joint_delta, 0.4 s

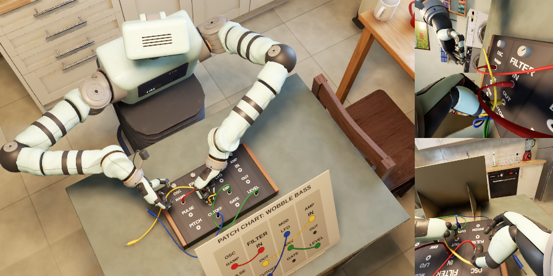R joints 84 94 -52 132 87 -56 131, 527 -165 129, 17 76 -63, 92 -34 -16, 15, tips 14 20 90, 14 59 92, 5 37 62. L joints 131 45 -102 99 -107 31 173, 584 -71 89, 54 -2 -84, -4 100 -5, 0, tips 11 -33 105, 13 -47 106, 6 -37 55. Torso joints 124. Base. Camera 988 -278 1414, -40 21 -89, 49 87 -2

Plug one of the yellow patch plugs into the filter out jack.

R501499500497503499498501t500500500i500500500m500500500 L472500522501469517501500t502492498i501509497m500500500 T499 B500500500
